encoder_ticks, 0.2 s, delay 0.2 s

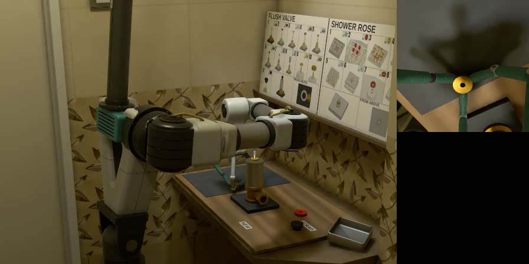R joints 90 -2 -91 72 -95 87 -37, 501 195 0, 0 0 -100, 36 -93 0, 26, tips 0 -19 167, 16 10 167, -17 10 167. Torso joints 267. Camera -503 -1278 727, 49 83 -27, 86 -51 -2
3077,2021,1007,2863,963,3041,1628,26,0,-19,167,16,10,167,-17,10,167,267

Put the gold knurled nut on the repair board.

3073,2021,1005,2863,960,3036,1628,25,0,-20,167,17,10,167,-17,11,167,267
